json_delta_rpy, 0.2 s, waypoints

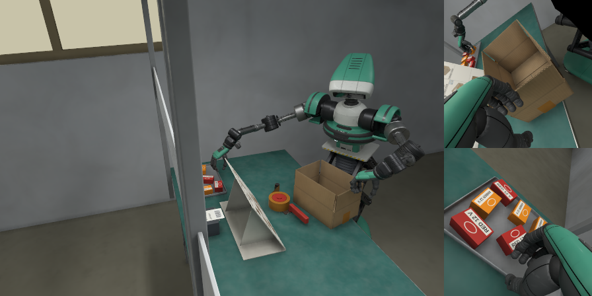R 653 -470 74, 0 1 -100, 89 -45 -1, 24, tips 15 27 124, 21 66 125, 4 66 125, -13 67 122, -27 69 109. L 567 322 218, 1 0 -100, 25 97 0, 40, tips 15 -19 124, 21 -74 126, 4 -74 125, -12 -75 121, -27 -77 110. Base. Camera 1767 699 1021, -62 -64 -45, -70 71 -5

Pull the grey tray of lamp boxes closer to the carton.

{"right": {"position": {"x": 6.6, "y": -10.8, "z": -3.8}, "rotation": {"roll": -0.5, "pitch": -0.2, "yaw": -3.1}, "grip": 0.26, "thumb": {"thumb_x": 0.1, "thumb_y": 0.0, "thumb_z": 0.0}, "index": {"index_x": -0.7, "index_y": 0.4, "index_z": 0.1}, "middle": {"middle_x": 0.0, "middle_y": -0.3, "middle_z": 0.1}, "little": {"little_x": -0.1, "little_y": 0.1, "little_z": 0.0}}, "left": {"position": {"x": 0.0, "y": 0.2, "z": -0.1}, "thumb": {"thumb_x": -0.1, "thumb_y": -0.3, "thumb_z": 0.0}, "index": {"index_x": -0.1, "index_y": -0.4, "index_z": -0.1}, "middle": {"middle_x": 0.0, "middle_y": -0.5, "middle_z": 0.0}, "little": {"little_x": -0.1, "little_y": -0.1, "little_z": 0.0}}}
